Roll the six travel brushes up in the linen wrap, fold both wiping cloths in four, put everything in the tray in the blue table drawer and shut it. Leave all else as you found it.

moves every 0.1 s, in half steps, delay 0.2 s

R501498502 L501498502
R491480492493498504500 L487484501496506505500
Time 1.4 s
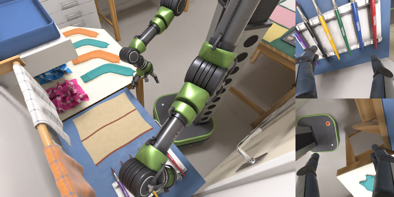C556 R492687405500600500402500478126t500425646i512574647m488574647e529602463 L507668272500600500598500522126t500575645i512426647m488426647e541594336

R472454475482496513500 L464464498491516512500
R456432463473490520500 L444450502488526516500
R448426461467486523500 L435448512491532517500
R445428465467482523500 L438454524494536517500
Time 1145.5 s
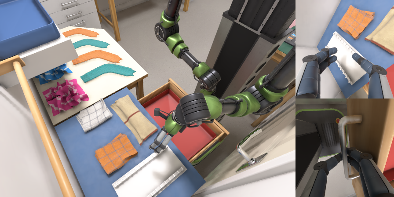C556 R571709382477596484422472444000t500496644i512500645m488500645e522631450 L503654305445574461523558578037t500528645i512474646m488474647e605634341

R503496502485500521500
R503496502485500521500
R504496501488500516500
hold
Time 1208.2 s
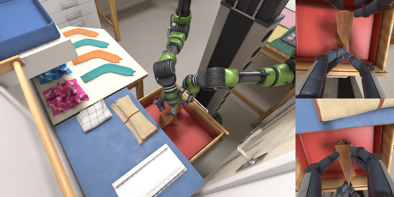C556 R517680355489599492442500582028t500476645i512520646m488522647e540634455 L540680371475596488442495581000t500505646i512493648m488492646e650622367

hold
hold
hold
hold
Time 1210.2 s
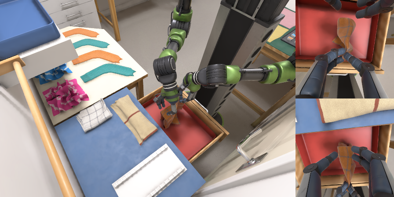C556 R517674355489599492442500582033t500474645i512524646m488525646e540627455 L540674371475596488442495581000t500505646i512493648m488492646e650615367

R502446501e500450500 L500446500e500450500
R499450502e500450500 L500450500e500450500
R499450502e500450500 L500450503e501450498
R500452503e502450501 L500452503e501450498
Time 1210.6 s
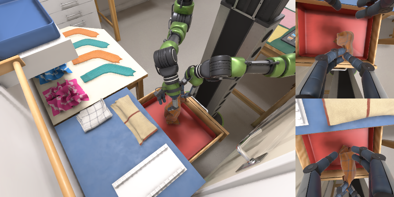C556 R517664355489599492442500582033t500474645i512524646m488525646e540620455 L540664371475596488442495581000t500505646i512493648m488492646e650608368

R502450501e502450501 L500450503e501450498
R502450501e500450500 L502450501e502450501
R502448501e500450500 L502448501e502450501
R502450501e500450500 L502450501e502450501
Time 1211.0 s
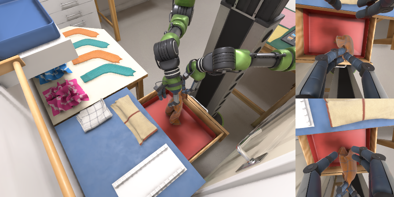C556 R517655355489599492442500582033t500474645i512524646m488525646e540611455 L540655371475596488442495581000t500505646i512493648m488492646e650599367

R500452503e500450500 L500452500e500450500
R499452502e500450500 L499452502e500450500
R499450502e500450500 L499450502e500450500
R500448500e500450500 L500448503e501450498
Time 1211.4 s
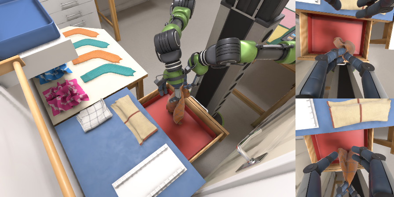C556 R517645355489599492442500582033t500474645i512524646m488525646e540599455 L540645371475596488442495581000t500505646i512493648m488492646e650587368

R502450501e500450500 L502450501e503450500
R502456501e500450503 L502456501e502450501
R502468501e500456503 L502468501e500456500
R500482503e500472503 L500482503e500472500
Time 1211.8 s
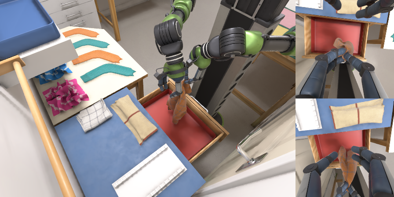C556 R517636355489599492442500582033t500474645i512524646m488525646e540590455 L540636371475596488442495581000t500505646i512493648m488492646e650578368

hold
hold
hold
hold
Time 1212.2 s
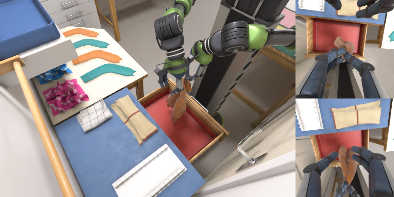C556 R517633355489599492442500582033t500474645i512524646m488525646e540587455 L540633371475596488442495581000t500505646i512493648m488492646e650575367

hold
R492496504499500502500 L497492498499500502500
R483492507 L493486493
R468486514498500503500 L485478487496500502500
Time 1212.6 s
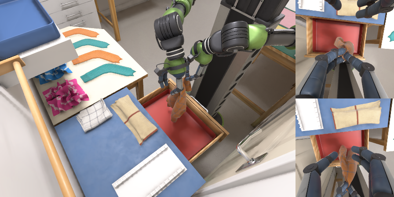C556 R517633355489599492442500582033t500474645i512524646m488525646e540587455 L540633371475596488442495582000t500505646i512493648m488492646e650575367

R456482518497500505500 L481470482493500503500
R446480521495500507500 L476464478492498504500
R442478523494500508500 L473460476492498504500
R441478525494500508500 L471460475492498504500
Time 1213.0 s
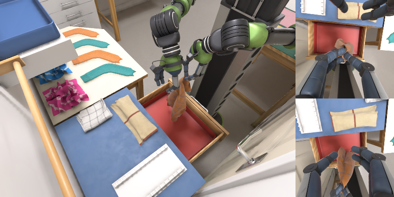C556 R512631356487599491442500582033t500474645i512524646m488525646e541587456 L538630368474595486442496582000t500505646i512493648m488492646e648576369

R439478523494500508500 L471458475492500504500
R439480523494498508500 L472458473492500504500
R438480525493498510500 L471454475494500505500
R439482523493498510500 L470452474494500505500
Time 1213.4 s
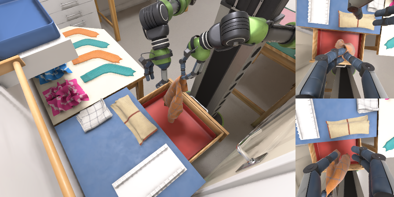C556 R501627360483598487442501581033t500474645i512524646m488525646e541587457 L533623364471594482442498581000t500505646i512493648m488492646e644578370

R439484523490498510500 L467448474493500507500
R439488521488498514500 L467448474493500507500
R443490518488496514500 L466448476493500507500
R446492518487496515500 L466446476493500507500
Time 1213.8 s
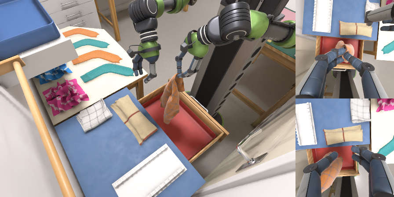C556 R490624364477596482441501581033t500474645i512524646m488525646e542587457 L527614358468592478442499581000t500505646i512493648m488492646e638580371

R446492518485496514500 L467446477493500510500
R446494518485496514500 L466446476493498510500
R447494516485496514500 L464448475494500508500
R452496515484496516500 L461452472494500508500
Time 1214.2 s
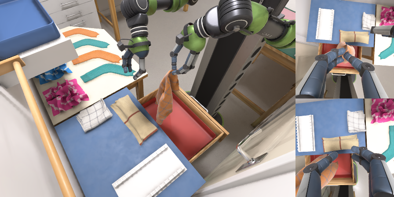C556 R479623367470592473439503579033t500474645i512524646m488525646e543587458 L520605354464589474442500581000t500505646i512494648m488492646e631583371

R454496514481496516500 L458458470494500508500
R459498513478496517500 L454464468494500508500
R462498512477498515500 L451470465494500508500
R468500511477498515500 L449474464494500508500
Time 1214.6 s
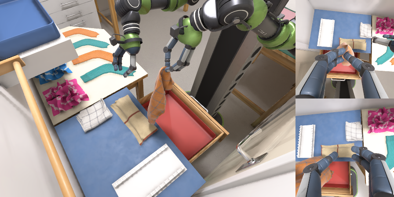C556 R469622369463585463436506577033t500474645i512524646m488525646e544587458 L513596348459586471442500581000t500505646i512494648m488492646e622585370

R470500508477498515500 L449478464495500507500
R475500504479500512500 L449482464497500505500
R476500503480500511500 L449486461497500505500
R481500499481502509500 L446490462
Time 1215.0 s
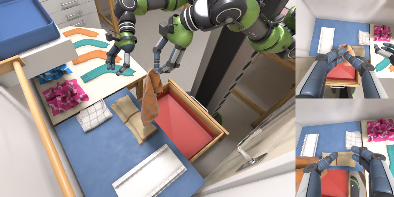C556 R462622370457575450434511574033t500474645i512524646m488525646e547586459 L503591342455584468442500581000t500505646i512494648m488492646e611586367

R485500497483502507500 L446492462498500503500
R489500492485502504500 L446494462
R491500491485502504500 L447496460
R493500490486504502500 L447496460
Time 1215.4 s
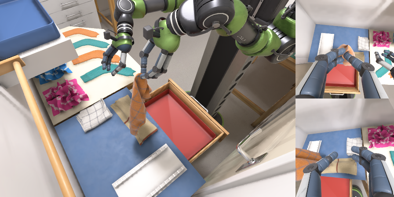C556 R458622370452566442434516573033t500474645i512524646m488525646e547586459 L493589334453582467442500581000t500505646i512494648m488492646e600587364

R494500488486504502500 L447498460
R494500488486504502500 L446498462
R494500488486504502500 L446498462
R493498490486504502500 L448496463
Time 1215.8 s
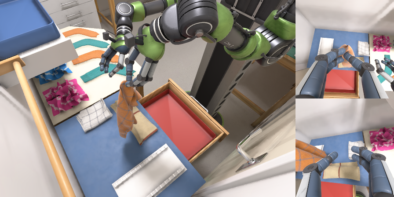C556 R456622368450560437435522573033t500474645i512524646m488525646e547586459 L482589326453582467442500581000t500505646i512494648m488492646e587585358

R494498491487502501500 L453496467
R495498494489502502500 L462496473
R498498496 L474498482
R500498497 L487498491
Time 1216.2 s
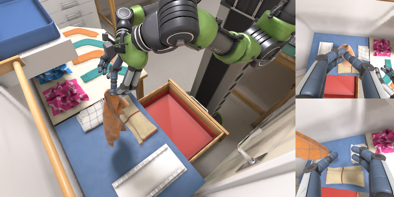C556 R454622366448554434436527572033t500474645i512524646m488525646e546586459 L473589320453582467442500581000t500505646i512494648m488492646e580583355

hold
L503498500
hold
hold
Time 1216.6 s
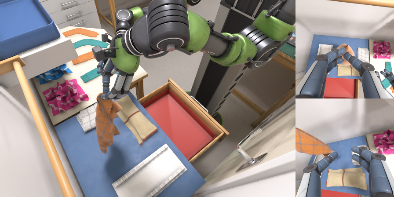C556 R454622365448552433436529572033t500474645i512524646m488525646e546586458 L469589317453582467442500581000t500505646i512494648m488492646e577582353

hold
hold
hold
hold
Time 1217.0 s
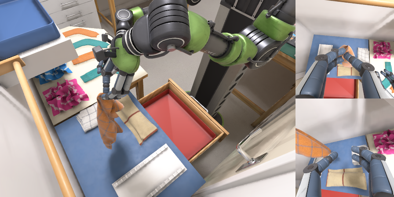C556 R454622365448552433436529572033t500474645i512524646m488525646e546586458 L470589317453582467442500581000t500505646i512494648m488492646e577582353

hold
hold
L502498501
hold
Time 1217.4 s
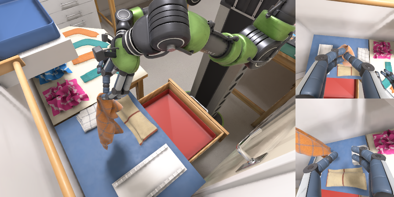C556 R454622365448552433436529572033t500474645i512524646m488525646e546586458 L470589317453582467442500581000t500505646i512494648m488492646e577582353

hold
hold
hold
hold
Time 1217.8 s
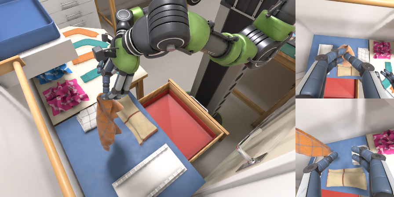C556 R454622365448552433436529572033t500474645i512524646m488525646e546586458 L469589317453582467442500581000t500505646i512494648m488492646e577582353

hold
hold
hold
hold
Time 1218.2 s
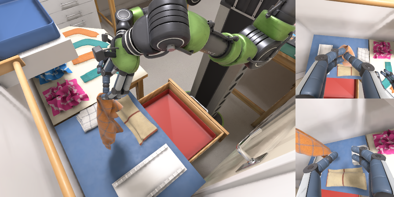C556 R454622365448552433436529572033t500474645i512524646m488525646e546586458 L469589317453582467442500581000t500505646i512494648m488492646e577582353

hold
hold
hold
hold
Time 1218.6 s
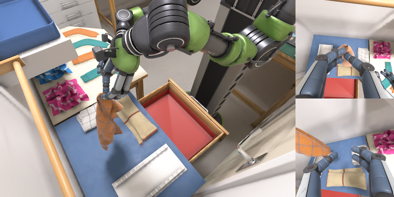C556 R454622365448552433436529572033t500474645i512524646m488525646e546586458 L469589317453582467442500581000t500505646i512494648m488492646e577582353

hold
hold
hold
hold
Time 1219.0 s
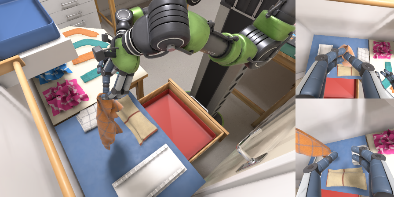C556 R454622365448552433436529572033t500474645i512524646m488525646e546586458 L469589317453582467442500581000t500505646i512494648m488492646e577582353

hold
hold
hold
hold
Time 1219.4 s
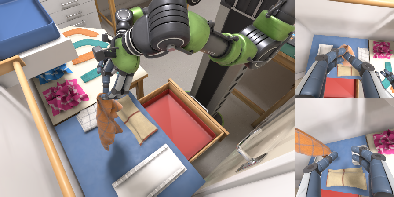C556 R454622365448552433436529572033t500474645i512524646m488525646e546586458 L469589317453582467442500581000t500505646i512494648m488492646e577582353

hold
hold
hold
hold
hold
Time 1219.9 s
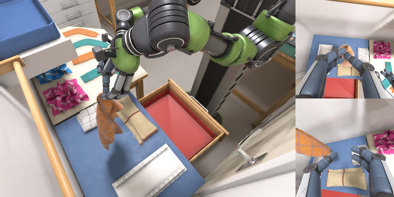C556 R454622365448552433436529572033t500474645i512524646m488525646e546586458 L469589317453582467442500581000t500505646i512494648m488492646e577582353

hold
hold
hold
hold
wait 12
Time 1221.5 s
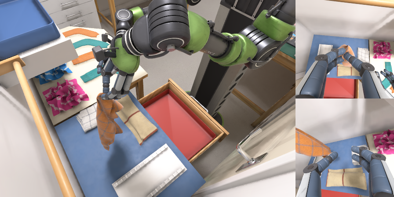C556 R454622365448552433436529572033t500474645i512524646m488525646e546586458 L469589317453582467442500581000t500505646i512494648m488492646e577582353

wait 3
R503502500498496503500 L502494501
R504506498497490505500 L502488501
R505514493498482510500 L502478501
R504518491497474515500 L502470501
R505524489496470517500 L503464500
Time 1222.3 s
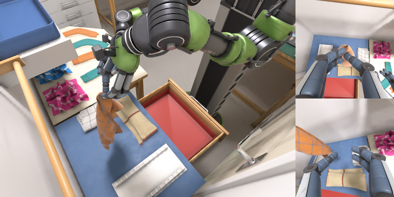C556 R454623364450550429432528568033t500474645i512524646m488525646e545587457 L469587317453582467442500581000t500505646i512494648m488492646e576581353

R505524486495466518500 L503462500
R508524486495466518500 L502460501
R505524486496464519500 L503460502
R506524487497464518500 L503460502
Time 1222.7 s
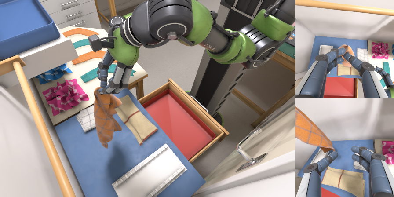C556 R455627362458543420419522554033t500474645i512524646m488525646e540587455 L469582317453582467442500581000t500505646i512494648m488492646e574581352

R505524486497464518500 L503462502
R506524485496466517500 L502462501
R506524485495466518500 L503460500
R505524486495466518500 L503462500
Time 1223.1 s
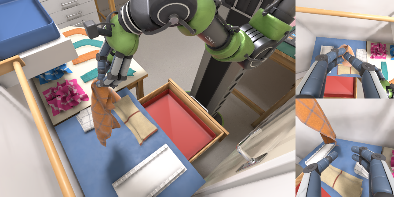C556 R456631359473537411407513534033t500474645i512524646m488525646e531586450 L470575317453582467442500581000t500505646i512494648m488492646e571579350

R505522489497468518500 L504466501
R505516489498474513500 L502472501
R506510492499482509500 L502478501
R505504496499490504500
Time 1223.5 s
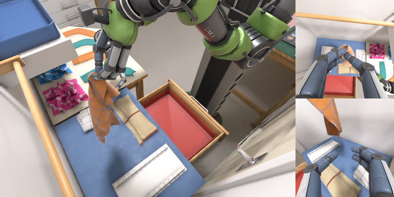C556 R457636356489531406401502512033t500474645i512524646m488525646e517583444 L469568317453582467442500581000t500505646i512494648m488492646e567577349

L504494501
hold
hold
hold
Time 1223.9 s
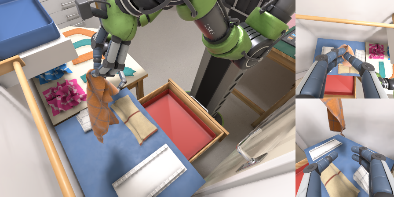C556 R458637355493530405400500508033t500474645i512524646m488525646e515582443 L469566317453582467442500581000t500505646i512494648m488492646e566577348

L502498501
hold
hold
hold
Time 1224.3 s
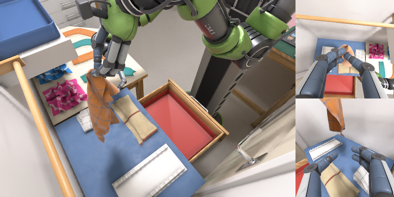C556 R457637355493530405400500508033t500474645i512524646m488525646e515582443 L469566317453582467442500581000t500505646i512494648m488492646e566577348

hold
hold
hold
hold
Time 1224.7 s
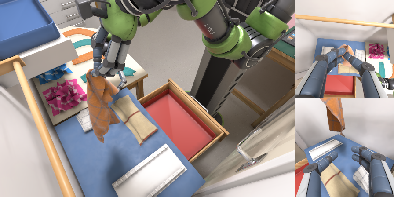C556 R457637355493530405400500508033t500474645i512524646m488525646e515582443 L469566317453582467442500581000t500505646i512494648m488492646e566577348

hold
hold
hold
hold
hold
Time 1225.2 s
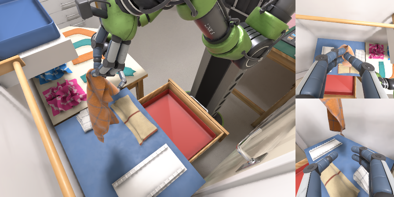C556 R457637355493530405400500508033t500474645i512524646m488525646e515582443 L469566317453582467442500581000t500505646i512494648m488492646e566577348

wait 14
R504498501t500499500i500501500m500501500 L504498501500502500500
R508496499499498502500 L509498501500504500500
R514492498497496500500 L512498501500508500500
R518488498496494499500 L516500502500512500500
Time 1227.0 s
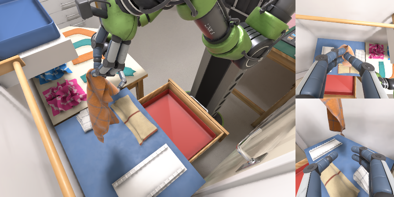C556 R458637355493530405400500508033t500474645i512524646m488525646e515582443 L469566317453582467442500582000t500505646i512494648m488492646e566577348

R521488498494494501500 L518498503500514500500
R521488498494494501500 L520498502500516500500
R524486497494494501500 L519498504500516500500
R524486497493494500500 L519500501500516500500
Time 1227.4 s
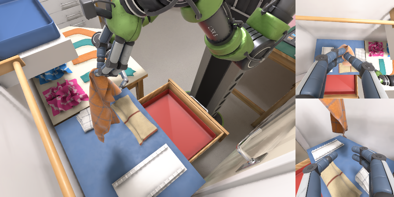C556 R460635355495528404400500505035t500473645i512525646m488525647e516583443 L471566318451582470447500585000t500505646i512494648m488492646e567577347

R524486497493494500500 L519500501500516500500
R522486496493494500500 L518498503500516500500
R522486496494494501500 L519498504500516500500
R522486496494494501500 L519498504500516500500
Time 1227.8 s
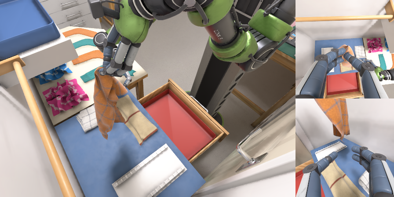C556 R464633354499525403400500501035t500473645i512525646m488525647e518583444 L474566318448582475456500590000t500505646i512494648m488492646e569578346

R523486499494494501500 L520500502500516500500
R523486499493494500500 L519498501500516500500
R523488499494494498500 L519498501500516500500
R521488498496494499500 L516498502500514500500
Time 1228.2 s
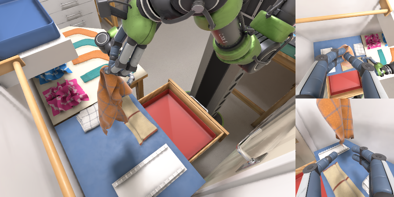C556 R468631354502521402400500498035t500473645i512525646m488525647e519584444 L478566319446582480466500594000t500505646i512494648m488492646e570578345

R517490497496496499500 L513498502500512500500
R511492498 L510498502
R507494500497498500500 L506498502500504500500
hold
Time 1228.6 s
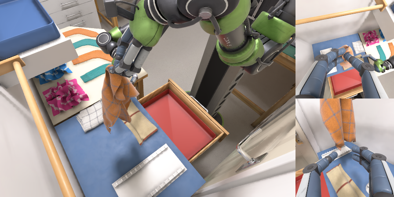C556 R472629353506518402400500494035t500473645i512525646m488525647e521584445 L480566319444582486475500597000t500505646i512494648m488492646e571578344

hold
hold
hold
hold
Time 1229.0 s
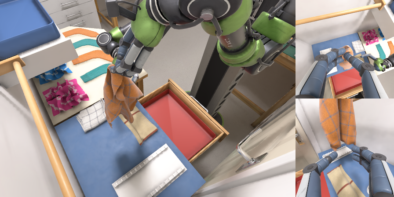C556 R472628353507517402400500493035t500473645i512525646m488525647e521584445 L481566319444582486476500597000t500505646i512494648m488492646e571578344

hold
hold
hold
hold
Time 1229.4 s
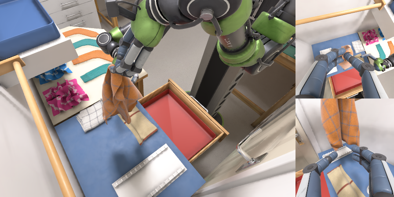C556 R472628353507517402400500493035t500473645i512525646m488525647e521584444 L481566319444582486476500597000t500505646i512494648m488492646e571578344

hold
hold
hold
hold
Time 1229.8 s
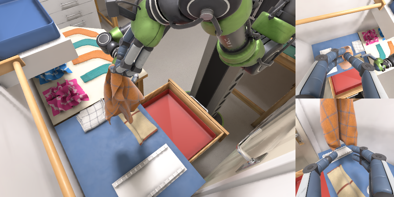C556 R472628353507517402400500493035t500473645i512525646m488525647e521584444 L481566319444582486476500597000t500505646i512494648m488492646e571578344

hold
hold
hold
hold
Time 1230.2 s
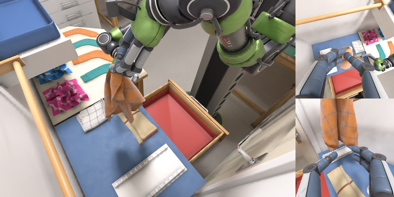C556 R472628353507517402400500493035t500473645i512525646m488525647e521584444 L481566319444582486476500597000t500505646i512494648m488492646e571578344

hold
hold
hold
hold
